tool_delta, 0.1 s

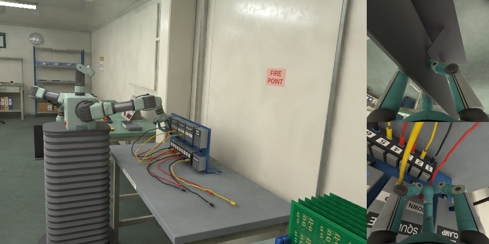R -89 470 2186, 39 90 18, -42 0 91, 0, tips 0 -1 134, 6 9 137, 10 -5 118. L -1018 599 2563, -12 97 23, 43 25 -87, 0, tips 0 7 147, 5 -6 146, -4 -6 145. Base. Camera 650, 1 18 98, 100 -6 0

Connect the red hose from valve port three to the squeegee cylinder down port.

R500500501500499501510t500510488i479484477m494503505 L501500497500500500558t500462468i460526451m538526454 B500500500
